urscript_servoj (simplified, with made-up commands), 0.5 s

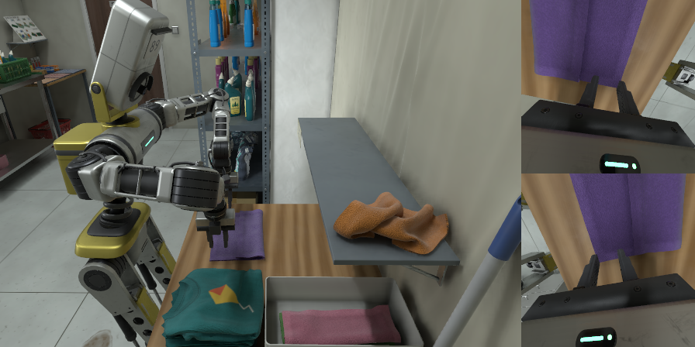R joints 100 28 -124 126 -101 53 6, 303 -67 884, 0 13 -99, 100 5 0, 34. L joints 93 52 -119 134 -107 64 -2, 292 158 885, 0 -11 -99, -100 -5 1, 34. Torso joints 443. Base. Camera 462 -931 1559, -3 89 -45, 100 3 -1
right: servoj([1.7483, 0.4814, -2.1674, 2.1938, -1.7706, 0.9319, 0.0995])
right: rq_move(177)
left: servoj([1.6261, 0.9026, -2.0769, 2.3337, -1.8669, 1.1095, -0.0428])
left: rq_move(177)
set_torso([0.443])
set_base([0.000, 0.000, 0.0000])

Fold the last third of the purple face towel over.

right: servoj([1.6629, 0.4617, -2.2093, 2.1747, -1.8948, 0.9076, 0.1607])
left: servoj([1.5348, 0.8893, -2.1176, 2.3183, -1.9960, 1.0682, 0.0035])
set_base([0.000, 0.000, 0.0002])
